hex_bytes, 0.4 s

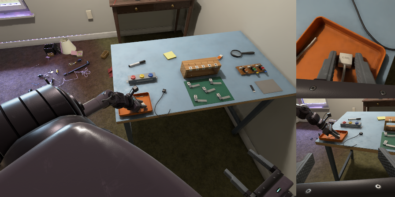R 304 548 135, -52 23 82, 85 2 53, 110. L -34 796 537, 56 73 39, 57 0 -82, 31. Camera 818, 0 81 59, 100 0 0

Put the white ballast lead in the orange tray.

80080080080080080000084080277D800800800B77
